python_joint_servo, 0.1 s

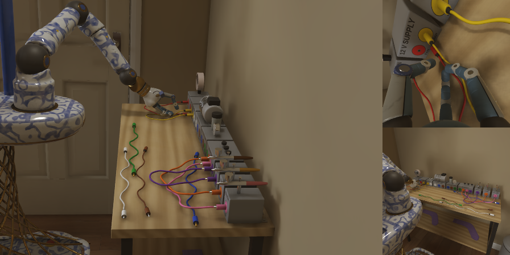R joints -73 61 -41 111 9 -20 -134, 585 308 13, 75 9 -65, -65 -8 -76, 14, tips 0 -32 146, 6 2 145, -6 2 145. Torso joints 531. Base. Camera 420 -1585 660, 13 93 -35, 99 -11 6
arm.servo_j([-1.269, 1.071, -0.719, 1.931, 0.150, -0.342, -2.338])
arm.gripper.move(0.014)
arm.move_thumb(0.000, -0.032, 0.146)
arm.move_index(0.006, 0.002, 0.145)
arm.move_middle(-0.006, 0.002, 0.145)
torso.move(0.531)
base.move(0.000, 0.000, 0.000)

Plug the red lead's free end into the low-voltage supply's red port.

arm.servo_j([-1.267, 1.075, -0.717, 1.926, 0.152, -0.341, -2.337])
arm.move_thumb(0.000, -0.033, 0.147)
arm.move_index(0.005, 0.004, 0.145)
arm.move_middle(0.000, 0.006, 0.144)
